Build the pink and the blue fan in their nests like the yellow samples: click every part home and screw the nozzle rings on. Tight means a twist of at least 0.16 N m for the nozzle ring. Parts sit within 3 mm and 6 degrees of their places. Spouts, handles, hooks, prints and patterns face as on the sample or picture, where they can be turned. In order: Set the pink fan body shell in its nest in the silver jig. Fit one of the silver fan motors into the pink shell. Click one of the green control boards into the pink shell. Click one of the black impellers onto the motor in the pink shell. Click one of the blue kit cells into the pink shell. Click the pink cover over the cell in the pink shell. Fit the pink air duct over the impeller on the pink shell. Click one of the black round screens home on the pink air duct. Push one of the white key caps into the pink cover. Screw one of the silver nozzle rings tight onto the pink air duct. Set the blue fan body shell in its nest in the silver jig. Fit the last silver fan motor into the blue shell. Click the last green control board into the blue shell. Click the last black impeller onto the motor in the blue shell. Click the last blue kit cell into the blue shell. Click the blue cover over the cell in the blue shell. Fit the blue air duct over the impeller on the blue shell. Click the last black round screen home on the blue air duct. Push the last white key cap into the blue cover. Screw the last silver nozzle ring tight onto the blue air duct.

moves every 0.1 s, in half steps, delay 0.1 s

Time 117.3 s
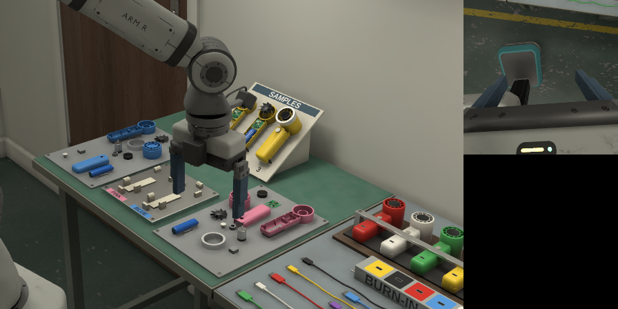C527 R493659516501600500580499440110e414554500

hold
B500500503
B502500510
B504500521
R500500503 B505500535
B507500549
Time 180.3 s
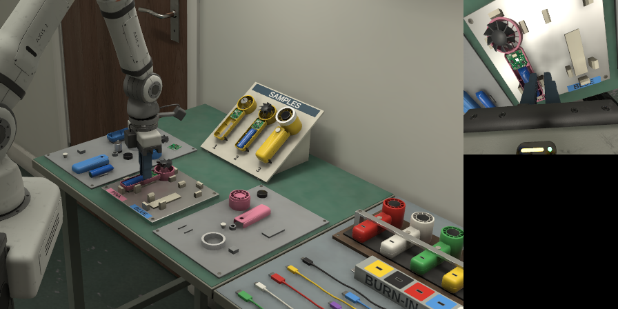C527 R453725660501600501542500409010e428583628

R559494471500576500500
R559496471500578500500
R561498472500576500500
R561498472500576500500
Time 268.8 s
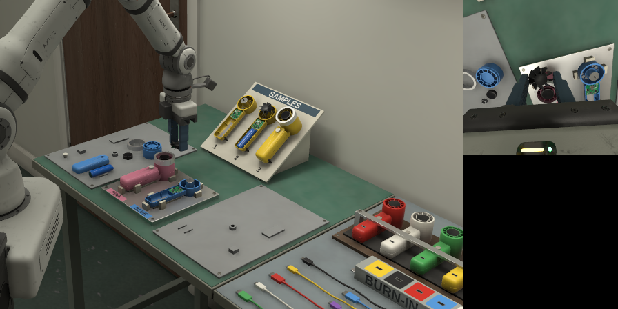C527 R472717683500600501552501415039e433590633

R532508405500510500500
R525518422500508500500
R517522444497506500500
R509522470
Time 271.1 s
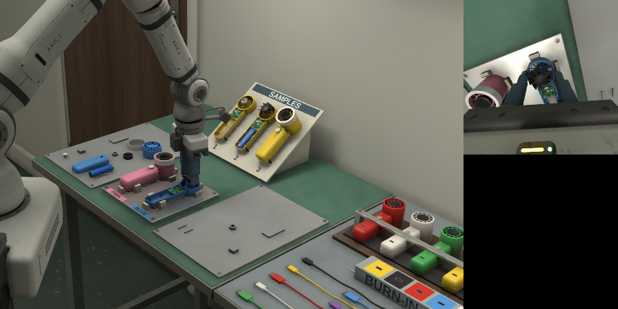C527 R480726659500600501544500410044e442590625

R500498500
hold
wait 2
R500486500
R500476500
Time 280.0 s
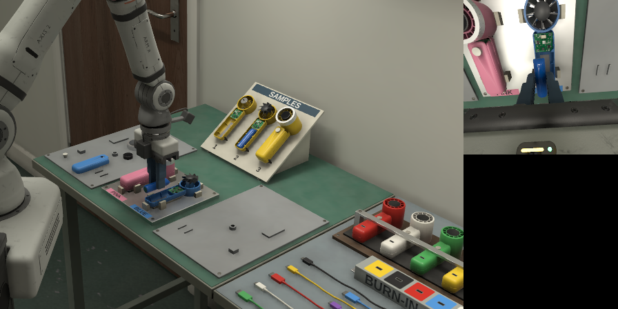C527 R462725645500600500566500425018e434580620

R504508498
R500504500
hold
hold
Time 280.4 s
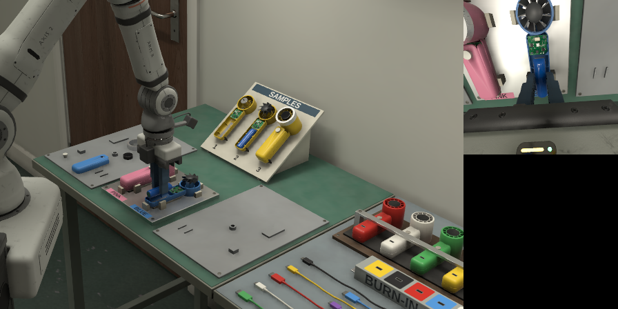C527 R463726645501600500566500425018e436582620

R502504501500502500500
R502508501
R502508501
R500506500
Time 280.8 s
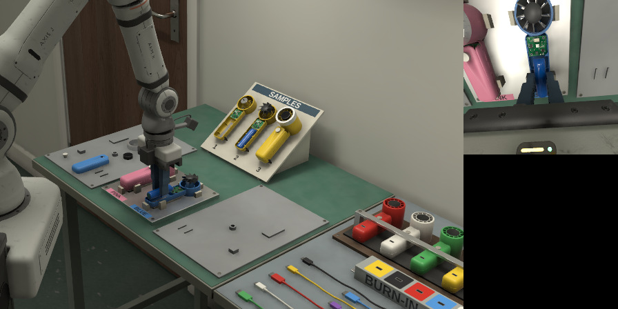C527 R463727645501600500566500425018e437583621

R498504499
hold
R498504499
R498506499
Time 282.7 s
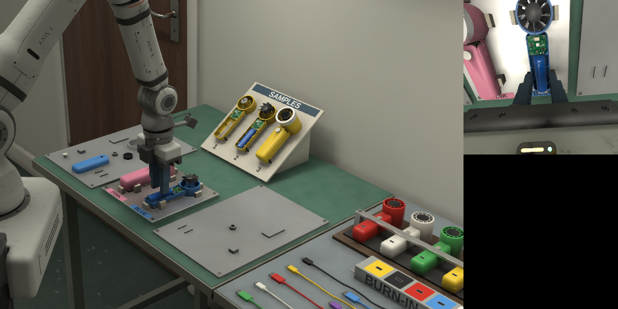C527 R463726645501600500566500425026e436582620

R498498499500500500474
hold
R500500500
hold
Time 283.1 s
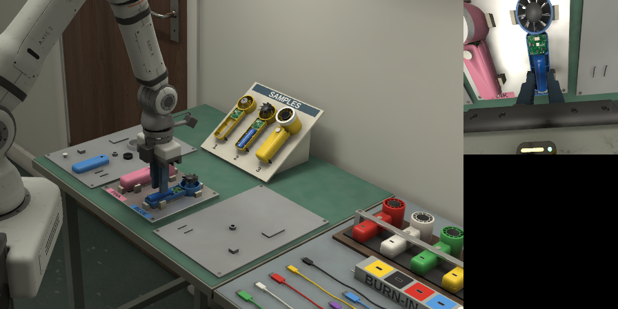C527 R463726645501600500566500425014e436581620

hold
hold
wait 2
R500504500
R500510500
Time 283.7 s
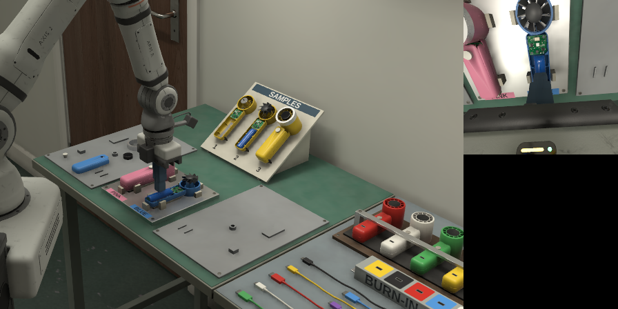C527 R463726645501600500566500425000e436582620

R500514500
R500514500
R501518498
R501520498
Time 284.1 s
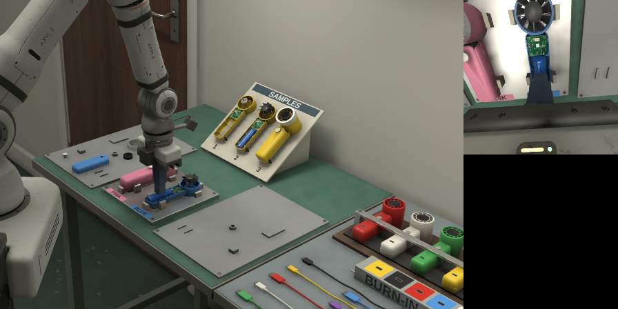C527 R463728645501600500566500425000e437583621

R500522500
R500528500
hold
hold
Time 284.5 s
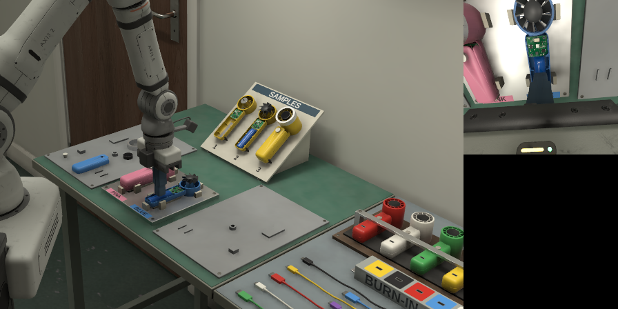C527 R463729645501600501566500425000e438584622

R498508499
R497490500
R486476512
R470468525500500500539
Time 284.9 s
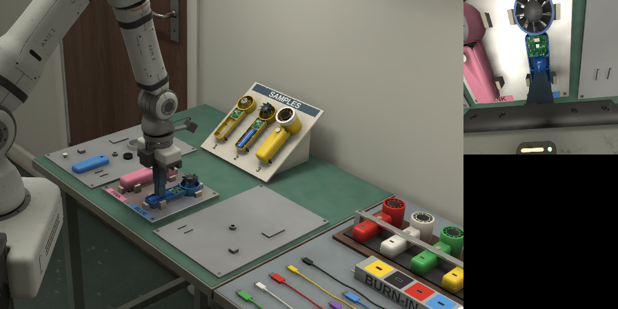C527 R463729645501600500566500425000e437583621

R451474546
R437484563
R425490572500498500500
R421494574
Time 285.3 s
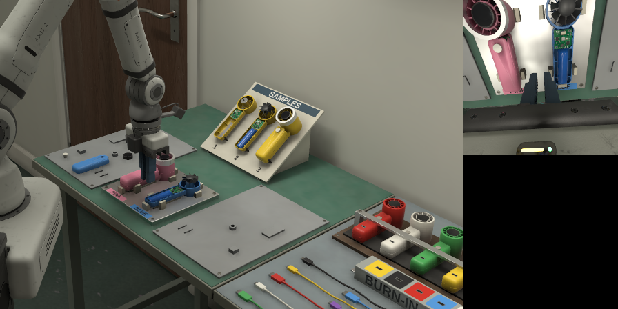C527 R455723652501600500566499425010e428580625

R421498574
R421500574
R421504574502498501500
R421508574
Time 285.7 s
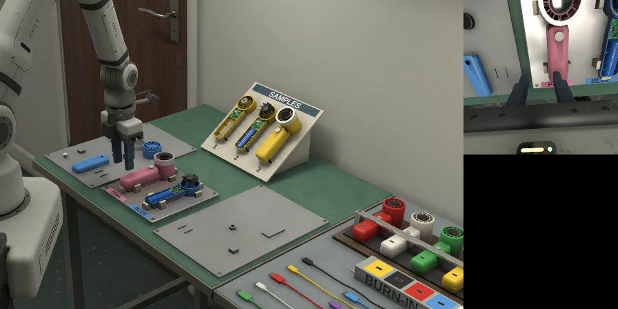C527 R437722670501600500566499425039e417581633

R424512571
R428516569
R441518556
R456520542
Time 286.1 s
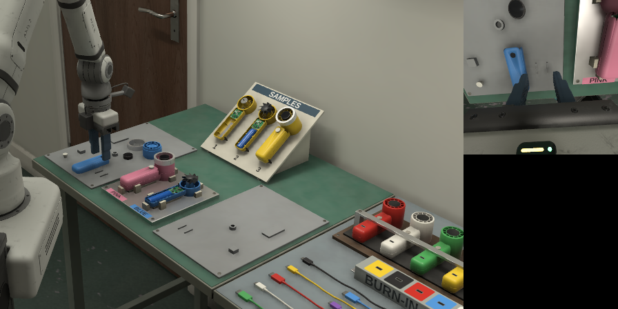C527 R420725685501600500567499426039e407585642

R476518524
R489514512502498501500
R498508503
hold
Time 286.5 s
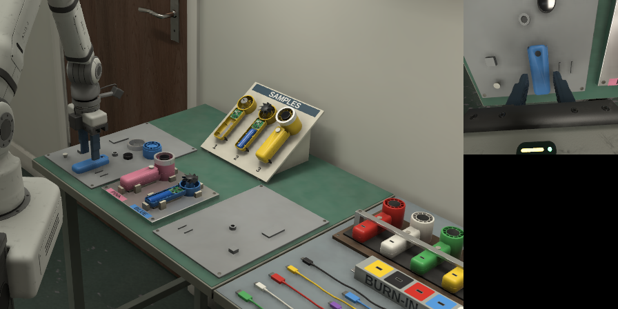C527 R414728692501600500567500426039e403589647

hold
hold
R501510498500500500507
R500522500
R500528500
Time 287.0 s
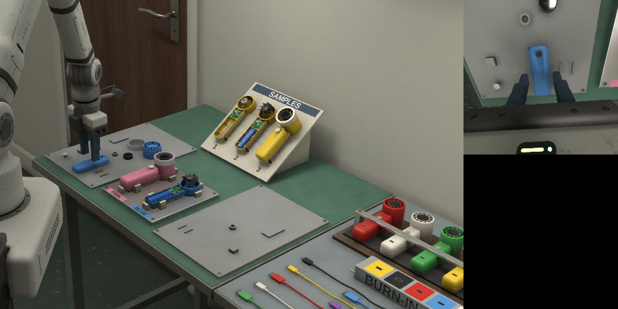C527 R414729692500600501568500426039e403590648

R500526500
R501518498
R500510500500502500500
hold
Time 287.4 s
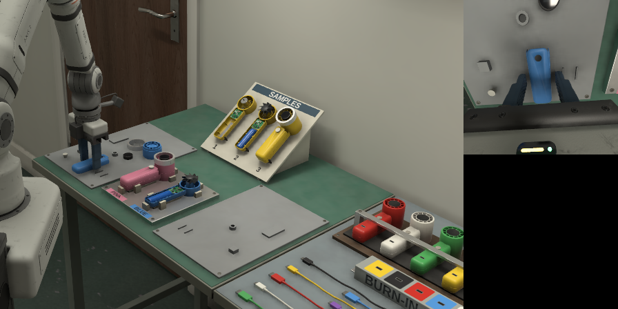C527 R414735692500600501568500426046e404593650

R500500500500500500500
hold
R500498500500500500460
R500500500500500500460
R500500500500500500460
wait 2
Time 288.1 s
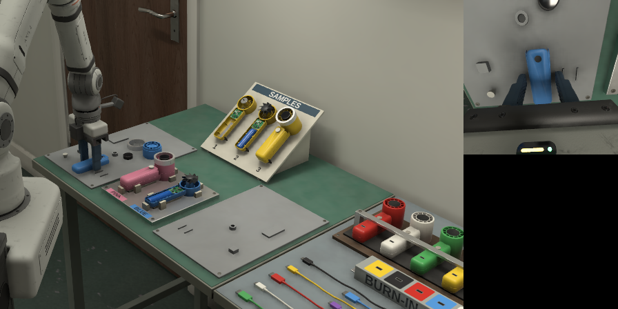C527 R414735692500600501567500426046e404594651

hold
R500500500500500500460
hold
hold
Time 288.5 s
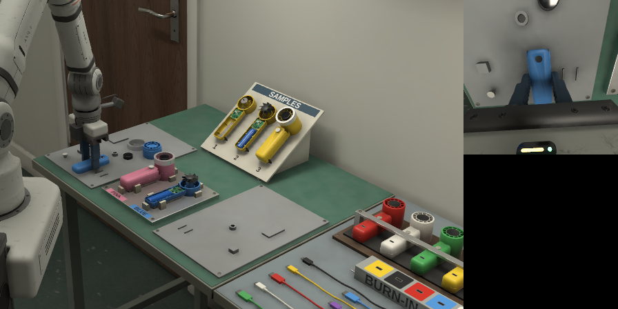C527 R414735692500600501567500426033e404594651

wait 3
R500484500
R502470497
R515462486
R529464472
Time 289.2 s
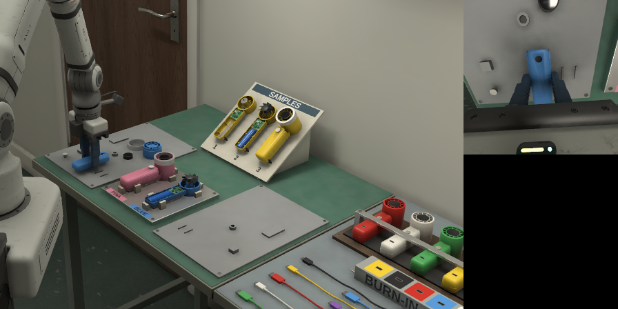C527 R414732692500600501567500426033e404592649

R551466455
R567468442
R579470433
R582476431
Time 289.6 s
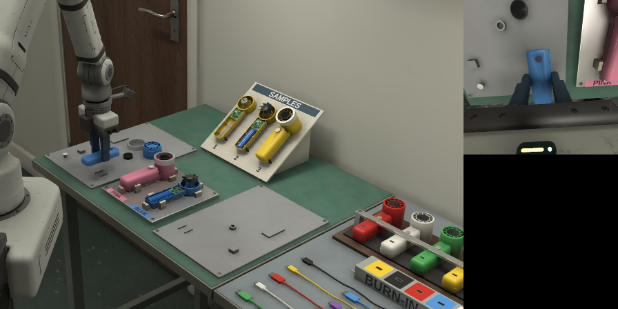C527 R424725683500600501567500426033e409585641

R584482429
R582484428
R582488428
R584492429498502499500
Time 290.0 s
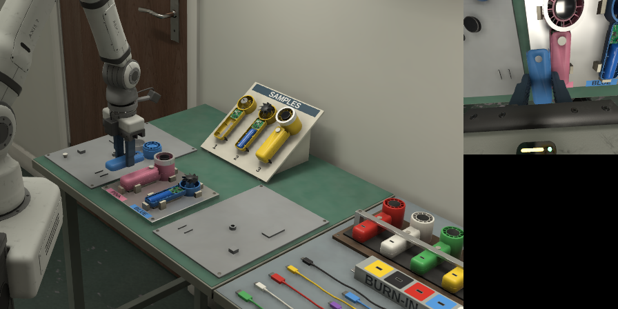C527 R441721668500600501567501426033e420580631

R582500431
R579508433
R563516444
R547524460
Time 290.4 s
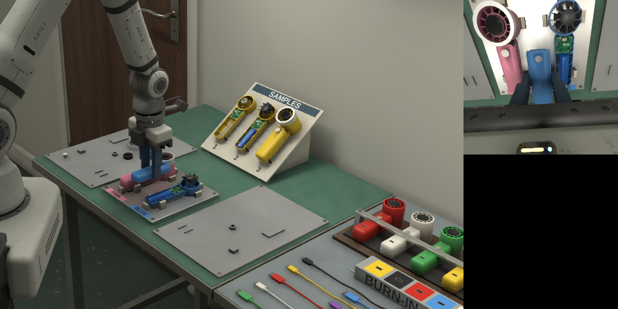C527 R457720655500600500567500425033e430579622

R525524478
R511518491
hold
hold
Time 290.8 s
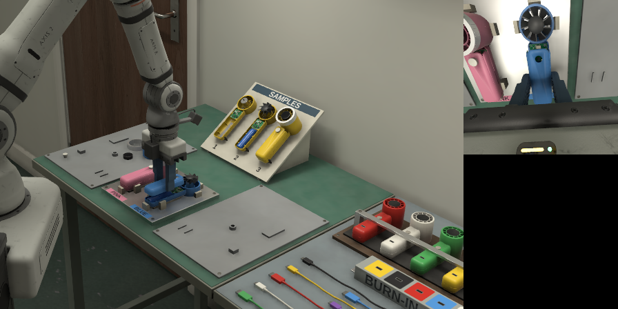C527 R465725647500600500567500425033e437582620

hold
hold
R499508502
R499516502
R499516502
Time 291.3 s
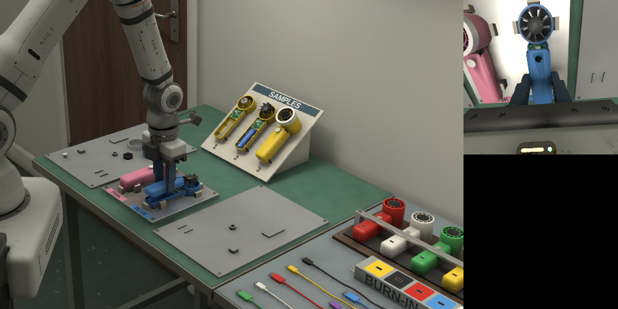C527 R465726647501600500567500425033e437583621

R500514500
R500514500
R500514500
R500516500
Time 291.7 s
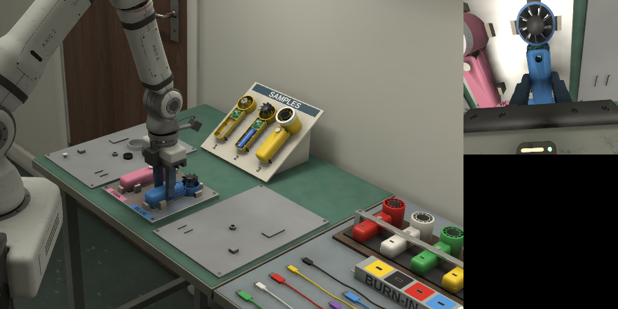C527 R465729647500600500567500425033e438585622

R500520500
hold
hold
hold
